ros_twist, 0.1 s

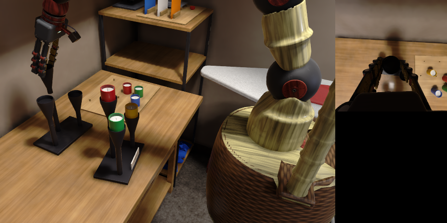R 797 35 296, 37 2 -93, 4 -100 -1, 51. Base. Camera 141 703 728, 25 -78 -57, -94 -34 5

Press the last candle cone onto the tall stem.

twist: {linear: {x: 0.002, y: -0.007, z: -0.046}, angular: {x: 0.00, y: 0.00, z: 0.00}}
gripper: {position: 0.040}
cmd_vel: {linear: {x: 0.000, y: 0.000}, angular: {z: 0.00}}
